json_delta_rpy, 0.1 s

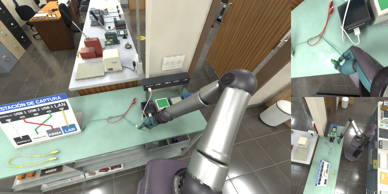R 355 254 941, -53 69 -48, 69 2 -73, 0, tips 20 37 123, 16 55 125, 7 45 63, -10 42 56, -22 42 51. Base. Camera 18 166 1684, 63 10 -77, 16 -99 0

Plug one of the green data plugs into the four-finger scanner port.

{"arm": {"position": {"x": 9.6, "y": -22.2, "z": -1.4}, "rotation": {"roll": 0.1, "pitch": 4.1, "yaw": -5.5}, "thumb": {"thumb_x": -1.2, "thumb_y": -6.4, "thumb_z": 5.0}, "index": {"index_x": -1.7, "index_y": 5.6, "index_z": 5.0}, "middle": {"middle_x": 0.0, "middle_y": 0.4, "middle_z": -1.5}, "little": {"little_x": -0.5, "little_y": 1.3, "little_z": -1.4}}}
